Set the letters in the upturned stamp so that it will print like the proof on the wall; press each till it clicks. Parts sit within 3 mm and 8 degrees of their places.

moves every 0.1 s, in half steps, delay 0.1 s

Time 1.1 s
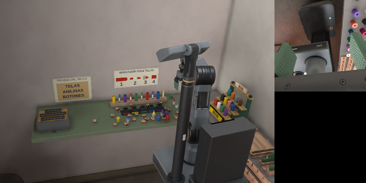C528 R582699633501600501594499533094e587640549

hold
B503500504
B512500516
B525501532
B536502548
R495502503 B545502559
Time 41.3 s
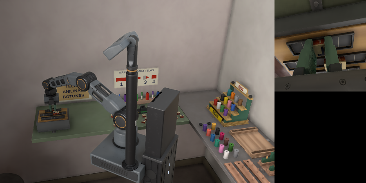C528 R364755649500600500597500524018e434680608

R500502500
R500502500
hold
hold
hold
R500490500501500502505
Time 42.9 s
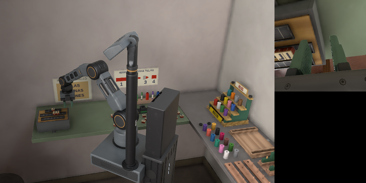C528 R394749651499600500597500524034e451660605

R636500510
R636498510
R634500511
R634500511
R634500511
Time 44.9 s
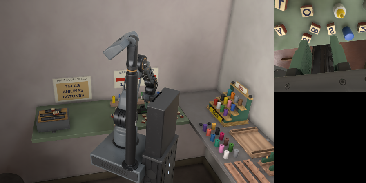C528 R535753661499600500597501525034e506647603

R637534512
R637536513
R637538513
R635538512
R629534511
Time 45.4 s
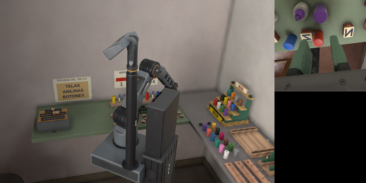C528 R570762663499600500597501525034e525658612

R610530510
R587526509
R554520507
R527512503
R510506501
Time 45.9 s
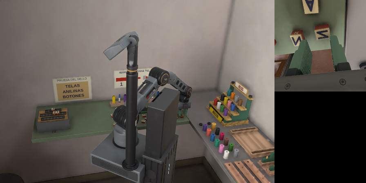C528 R592769665499600500597501525034e540673616

hold
R501500502500498500500
hold
hold
R501512502
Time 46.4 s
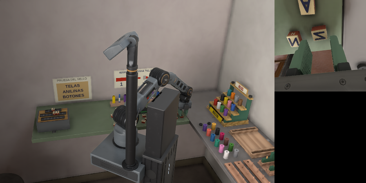C528 R593769665500600500597500526034e541674616

R501522502500498500500
R501526502
R501524502500500500466
R500518500500500500500
R500510500
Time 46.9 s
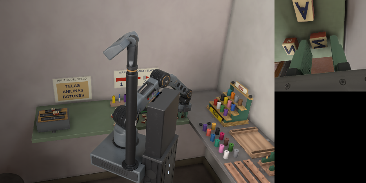C528 R593775665500600500596501527034e542677617

hold
hold
hold
hold
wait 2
R500492500
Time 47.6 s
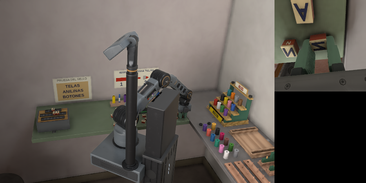C528 R593775665500600500596500527023e542678618

R498484501
R495472498
R486460499500496500500
R461450496500492500500
R434446493500486500500
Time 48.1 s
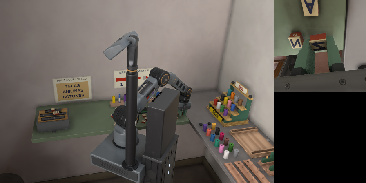C528 R589767665500600500596500530023e538671616

R406442488500480500500
R385442486500476500500
R373448485498474501500
R368454484498472501500
R370466485499472503500
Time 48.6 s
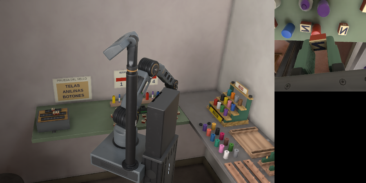C528 R563755662501600500588499547023e524656609

R368476484499472503500
R368488484499472503500
R368496484500472500500
R368500484500472500500
R368500484499472503500
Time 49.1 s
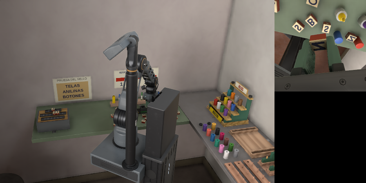C528 R529750658501600500574499568023e506645600

R369500486499472503500
R369500486501472502500
R368500484500472500500
R368500484498472501500
R369502486499472503500
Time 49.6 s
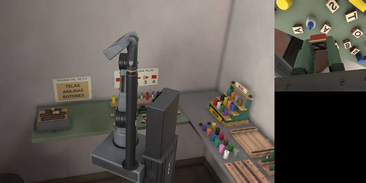C528 R495750654501600500554499584023e494642593

R367502487499472503500
R366500485501472502500
R366500485501472502500
R367500487499472503500
R367500487498472501500
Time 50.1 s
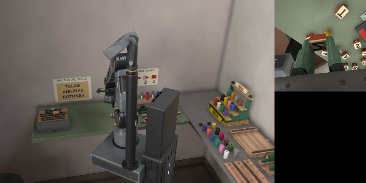C528 R461750650501600501532499595023e485642593

R367500487498472501500
R366500485499472503500
R364502486499472503500
R364502486501472502500
R364502486500472500500
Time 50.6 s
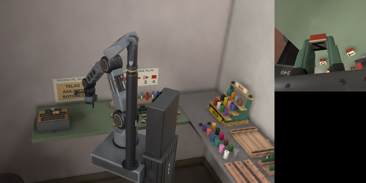C528 R426750646500600500507500600023e471646597

R366500485498472501500
R369502486499474503500
R374502487501474502500
R393502488500478500500
R415502490498482501500
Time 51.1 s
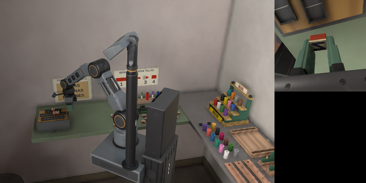C528 R393750642501600500483500598023e454656601

R447502495499488503500
R474500498
R491500500
hold
hold
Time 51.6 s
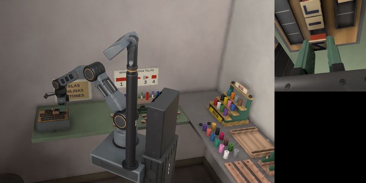C528 R383750641500600500476500597023e447661601

hold
R499506498
R496512497
R496516497
R497516499
R499518498
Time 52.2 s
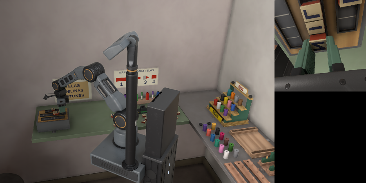C528 R382753641500600500476500597023e446662602

R500518500
R500520500
R500524500
R500532500
R501540502
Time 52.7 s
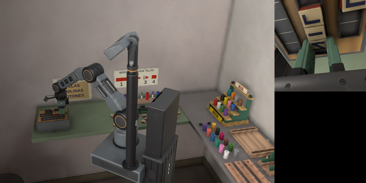C528 R382756641499600500476500597023e444664602

R501540502
R501536502
R501518502
R501498502
R501494502
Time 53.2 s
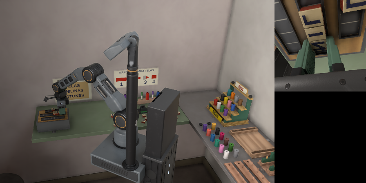C528 R382756641500600500476500597023e444664602

hold
hold
R502498499500500500510
R502502499
hold
R500502500
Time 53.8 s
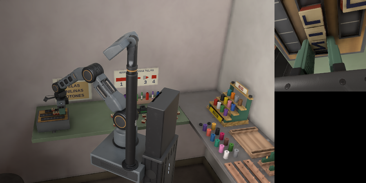C528 R382756641500600500476500597029e444664602

hold
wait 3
R500490500
R501478502
R505468502
R515468503
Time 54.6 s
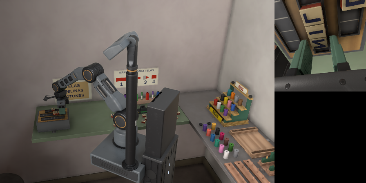C528 R382754641500600500476500597033e445663602

R538478507
R564490513
R593498520500502500500
R613498522
R625498525500502500500
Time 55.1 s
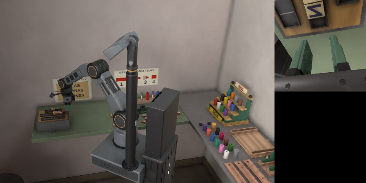C528 R395749643500600500476500597033e454656601

R630500524
R630500524
R631500526501502497500
R631500526
R628500525500504500500
